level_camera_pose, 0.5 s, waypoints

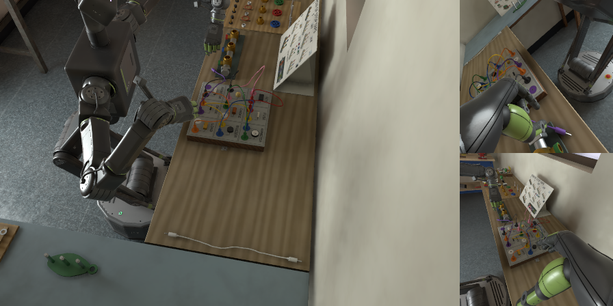R -157 869 780, -29 87 40, 81 -1 59, 96, tips 15 -12 123, 21 106 124, 4 106 125, -13 107 122, -28 104 102. L -67 1100 1377, -3 99 11, 28 -9 96, 10, tips 15 -29 124, 15 -65 125, 6 -44 74, -10 -40 65, -22 -39 59. Base. Camera 1247, 2 81 59, 100 -2 0
R461717445471587540581499559096t500500500i500500500m500500500r500500500l500500500 L483775594497599511528491596010t500500500i500500500m500500500r500500500l500500500 B500500500

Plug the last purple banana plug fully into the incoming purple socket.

L483781596483594529553484583012t500501500i500499500
